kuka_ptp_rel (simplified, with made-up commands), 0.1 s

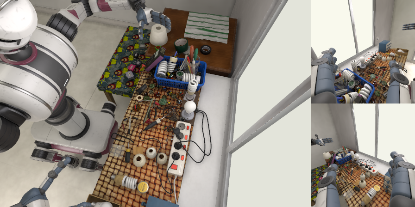R joints 105 132 81 142 -7 -33 -2, 391 -325 363, 72 69 -7, 70 -72 -1, 126, tips 0 -75 145, 23 74 147, 0 74 147, -23 74 147. L joints 151 117 50 112 -30 -54 7, 488 397 337, 60 -80 -7, -80 -58 -16, 126, tips 0 76 145, 23 -74 147, 0 -74 147, -23 -74 147. Torso joints 138. Camera 653 -330 947, -12 47 -88, 98 20 -2

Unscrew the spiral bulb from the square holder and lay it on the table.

R: SET_thumb({thumb_x 0.0, thumb_y 1.0, thumb_z 0.0})
R: SET_index({index_x 0.0, index_y -1.0, index_z 0.0})
R: SET_middle({middle_x 0.0, middle_y -1.0, middle_z 0.0})
R: SET_ring({ring_x 0.0, ring_y -1.0, ring_z 0.0})
L: SET_thumb({thumb_x 0.0, thumb_y -1.0, thumb_z 0.0})
L: SET_index({index_x 0.0, index_y 1.0, index_z 0.0})
L: SET_middle({middle_x 0.0, middle_y 1.0, middle_z 0.0})
L: SET_ring({ring_x 0.0, ring_y 1.0, ring_z 0.0})
